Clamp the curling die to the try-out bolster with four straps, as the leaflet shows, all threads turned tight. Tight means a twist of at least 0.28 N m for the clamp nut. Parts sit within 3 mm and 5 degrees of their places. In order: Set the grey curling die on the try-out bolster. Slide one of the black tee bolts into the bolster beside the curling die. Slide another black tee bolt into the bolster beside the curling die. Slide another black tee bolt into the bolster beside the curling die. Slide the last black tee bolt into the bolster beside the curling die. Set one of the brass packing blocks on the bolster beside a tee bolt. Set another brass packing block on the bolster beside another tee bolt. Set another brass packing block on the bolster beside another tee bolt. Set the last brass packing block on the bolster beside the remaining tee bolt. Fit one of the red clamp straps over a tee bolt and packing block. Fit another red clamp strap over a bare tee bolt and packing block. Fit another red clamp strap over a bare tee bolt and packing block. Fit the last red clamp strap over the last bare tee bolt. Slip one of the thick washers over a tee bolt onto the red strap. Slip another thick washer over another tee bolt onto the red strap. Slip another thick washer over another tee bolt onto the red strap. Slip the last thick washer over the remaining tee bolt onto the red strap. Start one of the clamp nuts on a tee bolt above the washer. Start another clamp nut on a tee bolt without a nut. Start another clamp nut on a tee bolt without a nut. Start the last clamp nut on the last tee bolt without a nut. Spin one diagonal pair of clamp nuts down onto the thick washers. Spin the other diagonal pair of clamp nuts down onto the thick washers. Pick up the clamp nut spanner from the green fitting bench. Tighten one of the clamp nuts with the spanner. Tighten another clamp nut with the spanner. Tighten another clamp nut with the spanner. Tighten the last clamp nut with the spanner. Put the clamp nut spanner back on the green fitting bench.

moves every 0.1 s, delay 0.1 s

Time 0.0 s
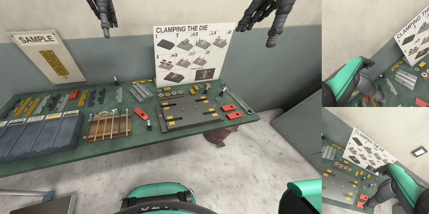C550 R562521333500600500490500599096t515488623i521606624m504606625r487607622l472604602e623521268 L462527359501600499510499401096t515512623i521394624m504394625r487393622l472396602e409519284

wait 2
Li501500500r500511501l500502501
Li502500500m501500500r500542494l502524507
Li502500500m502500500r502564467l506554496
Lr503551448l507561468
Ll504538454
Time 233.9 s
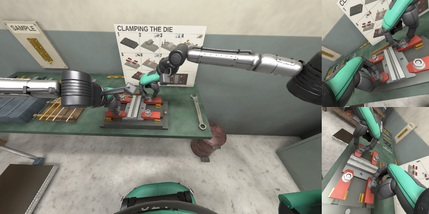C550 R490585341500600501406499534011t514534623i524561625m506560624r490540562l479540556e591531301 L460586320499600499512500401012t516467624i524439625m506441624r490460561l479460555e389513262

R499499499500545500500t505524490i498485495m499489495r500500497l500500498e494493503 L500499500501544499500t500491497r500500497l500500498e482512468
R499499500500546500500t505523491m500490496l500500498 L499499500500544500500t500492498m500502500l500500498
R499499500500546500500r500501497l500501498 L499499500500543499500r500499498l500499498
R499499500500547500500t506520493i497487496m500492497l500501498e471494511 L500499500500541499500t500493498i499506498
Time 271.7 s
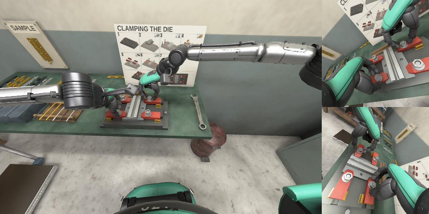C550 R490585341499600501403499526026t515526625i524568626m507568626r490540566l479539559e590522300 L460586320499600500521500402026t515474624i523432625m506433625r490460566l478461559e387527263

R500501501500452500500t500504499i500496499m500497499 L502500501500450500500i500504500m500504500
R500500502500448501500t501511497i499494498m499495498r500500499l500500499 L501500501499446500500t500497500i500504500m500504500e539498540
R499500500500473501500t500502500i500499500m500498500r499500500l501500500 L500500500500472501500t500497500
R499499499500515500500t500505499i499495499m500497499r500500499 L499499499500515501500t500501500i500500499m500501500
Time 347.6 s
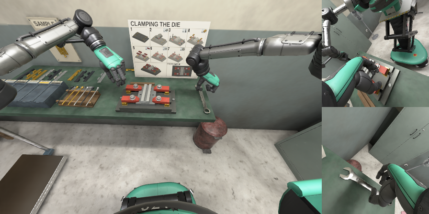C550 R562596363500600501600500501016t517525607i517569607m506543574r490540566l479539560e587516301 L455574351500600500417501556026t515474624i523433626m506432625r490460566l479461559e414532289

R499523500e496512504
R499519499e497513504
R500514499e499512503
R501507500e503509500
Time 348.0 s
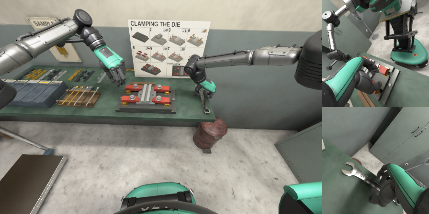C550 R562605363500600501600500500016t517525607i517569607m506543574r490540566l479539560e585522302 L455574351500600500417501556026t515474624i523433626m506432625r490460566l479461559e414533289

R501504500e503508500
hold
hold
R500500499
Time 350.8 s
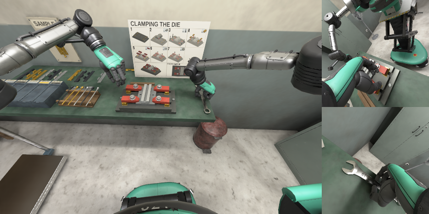C550 R562607363500600501600500500006t518531606i518561608m506543569r490541561l478541555e586525302 L455574351500600500417501556026t515474624i523433626m506432625r490460566l479461559e414532289

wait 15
R499500500
hold
R500499500
R500498500
R499493500
R497486499
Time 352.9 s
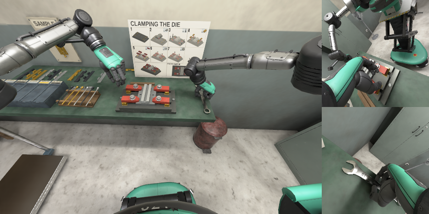C550 R562606363500600501600500500006t518531607i518561608m506543569r490541561l478541555e586525302 L455574351500600500417501556026t515474624i523433626m506432625r490460566l479461559e414532289

R492480498500501500500
R483477496
R471477494
R460479492t499504498i501493497m500501499
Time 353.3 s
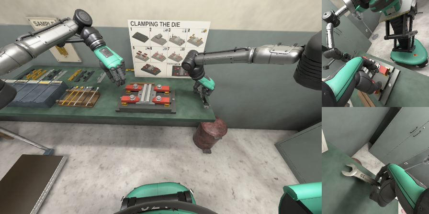C550 R557599362500600501600500499006t518531607i518561608m506543569r490541561l478541555e586522302 L455574351500600500417501556026t515474624i523433626m506432625r490460566l479461559e414532289

R454481490t500504497r500501499l500500499e474491507
R452483490t500505496i502492496m500501498r500501498e470491507
R452484490
R452484489t501507496i502492496m500500498r500501498l501500498
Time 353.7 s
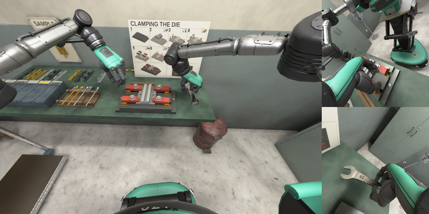C550 R538591358500600501600500500006t517531607i519560608m506544567r490541560l478541554e576519305 L455574351500600500417501556026t515474624i523433626m506432625r490460566l479461559e414532289

R453484489500501500500e466496504
R454485490t501508495i501491496m500500498r500501498l500501498e463491501
R460489492t501509494m500501498e466491499
R468494493e474497499
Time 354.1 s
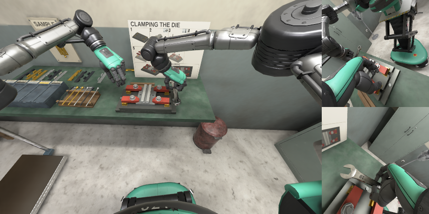C550 R518585353500600501600500499006t518531608i519559607m506544565r490542557l478541552e561517306 L455575351500600500417501556026t515474624i523433626m506432625r490460566l479461559e414533289

R479499495500500501500e484502500
R490502498e493502500
R497502499
Rm500500499r500501499l500500499
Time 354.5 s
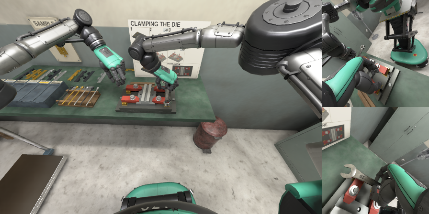C550 R511585351500600501600500498006t518531608i519559607m506545564r490542557l478542552e553516306 L455574351500600500417501556026t515474624i523433626m506432625r490460566l479461559e414532289

hold
hold
R500500500
R500501500
R501503500500501500500
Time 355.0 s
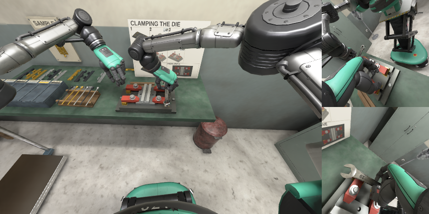C550 R511585351500600501600500498006t518531608i519559607m506545563r490543556l478542551e553516306 L455574351500600500417501556026t515474624i523433626m506432625r490460566l479461559e414532289

R501506500500502500500
R501509501500502500500
R500510501500502500500
R500509501500502500500
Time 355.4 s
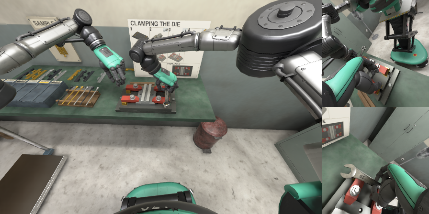C550 R511588352500600501600500496006t518531608i519559607m506545563r490543556l478542551e553518306 L455574351500600500417501556026t515474624i523433626m506432625r490460566l479461559e414532289

R500506500
R500503499
R500502499
Ri501492497
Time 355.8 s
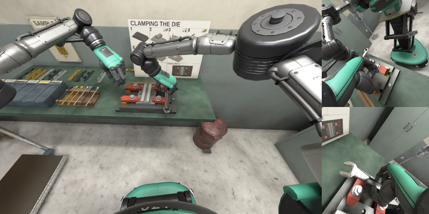C550 R511590352500600501600500495006t518531608i519559607m506545563r490543556l478542551e552520307 L455574351500600500417501556026t515474624i523433626m506432625r490460566l479461559e414532289

hold
hold
Rt500505497i500496499
Rt500500501i500499500
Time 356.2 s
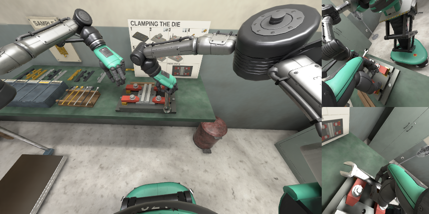C550 R511591352500600501600501495006t518531607i519559608m506545563r490543556l478542551e552520307 L455574351500600500417501556026t515474624i523433626m506432625r490460566l479461559e414532289

Rt500499500i500501500
Rt500498500i500501499
Rt500497500i500501499
R500500500t500496501i500502499
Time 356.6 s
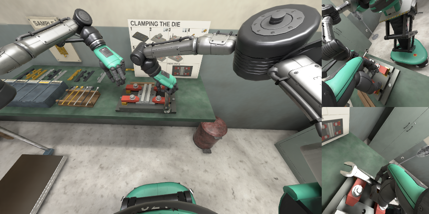C550 R511591352500600501600501495007t518531607i518561608m506545563r490543556l478542551e552520307 L455574351500600500417501556026t515474624i523433626m506432625r490460566l479461559e414532289

Rt499492501i499508500m500499504r500498503l501498502
R500497500t499496499m500500506r500499503l501498503
R499494499t499499499m500500506r500498506l501498506
R497492499i500501500m500500506
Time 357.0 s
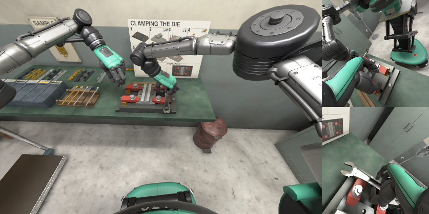C550 R511591352500600501600500495017t517523608i518568607m506544566r490542558l478540553e552520307 L455574351500600500417501556026t515474624i523433626m506432625r490460566l479461559e414532289

R492493499m500499505
R488497499m500499504r500500502l500500502
R489502499r500500502
R492504499r500500502l501500502
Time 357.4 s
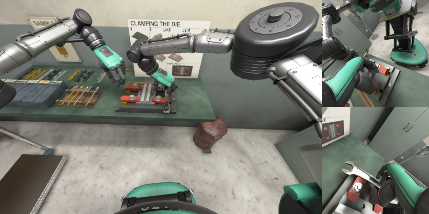C550 R508588352500600501600500495016t517525607i517569607m506544573r490541563l478539558e550520306 L455574351500600500417501556026t515474624i523433626m506432625r490460566l479461559e414532289

R497504500r500500502
R499504500
Rr500499501
hold
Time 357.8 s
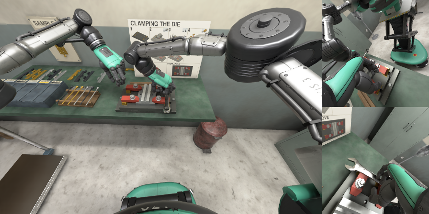C550 R506590352500600501600500495016t517525607i518569607m506544574r490541565l479539559e547521306 L455574351500600500417501556026t515474624i523433626m506432625r490460566l479461559e414532289

Ri499500501
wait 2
R500499499
R502496499500499500500i499500502
R506491500502498498500
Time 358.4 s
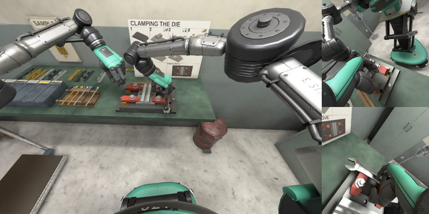C550 R506590352500600501600500495016t517525607i517568608m506544574r490540566l479539559e547521306 L455574351500600500417501556026t515474624i523433626m506432625r490460566l479461559e414532289

R510487500503498496500i499500500e504486498
R511487500503498496500i500500499e504486498
R509491500502498497500e505492499
R505496500501499498500
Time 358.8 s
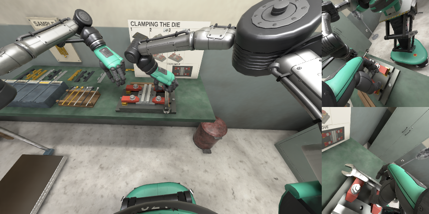C550 R510585352504600505600496498016t517525607i517569608m506544574r490540566l479539559e549517306 L455574351500600500417501556026t515474624i523433626m506432625r490460566l479461559e414533289

hold
hold
hold
hold
Rt501498504i500504506m500500505
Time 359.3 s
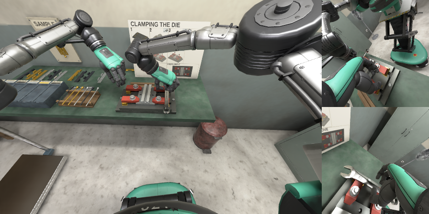C550 R510585352506600505600494498016t517525607i517569608m506544574r490540566l479539559e550516306 L455575351500600500417501556026t515474624i523433626m506432625r490460566l479461559e415533289

Rt501488513i500515515m499505523
Rt500475517i504528516m498528544
Rt500470512i506530509m498551544
Rt500474503i505518502m499549526
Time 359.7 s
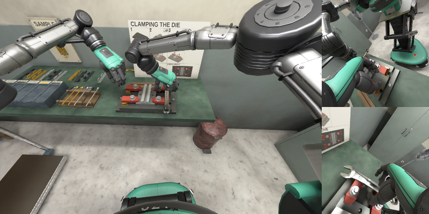C550 R510585352506600505600494498051t517507623i518591625m504557610r490540566l479539559e550516306 L455575351500600500417501556026t515474624i523433626m506432625r490460566l479461559e414533289

Rt498486499i504506500m503538507
Ri502503499
Rm502509500
hold
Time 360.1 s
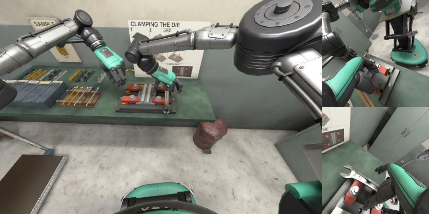C550 R510585352506600505600494498096t515488623i524604625m506605625r490540566l479539559e550516306 L455575351500600500417501556026t515474624i523433626m506432625r490460566l479461559e414533289

Rt500502501i500494501m500497500
Rt500508501i500488501m500490500
R501501500t500511501i500485501m500488500
Rt500513501i500487500m500488500
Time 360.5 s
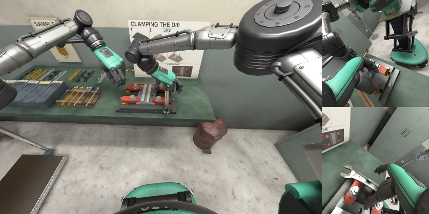C550 R510585352506600505600494498091t515492624i524596625m506599625r490540566l479539559e550516306 L455575351500600500417501556026t515474624i523433626m506432625r490460566l479461559e414533289

R500501500i500488500m500488500
R500501500i500488500m500488500
R500502500t500503498i500488500m500488500
R501502501t500508499i500488500m500488500
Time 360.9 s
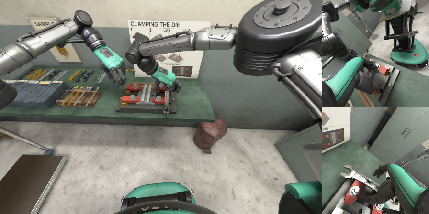C550 R511586352506600505600494498063t515503625i524580625m506584625r490540566l479539559e550517306 L455575351500600500417501556026t515474624i523433626m506432625r490460566l479461559e414533289

R500502501t500510500i500495500m500488500
R500502500t500511500i500495500m500495500
R500502500t500511500i500497500m500495500
R501502500t500511500m500497500
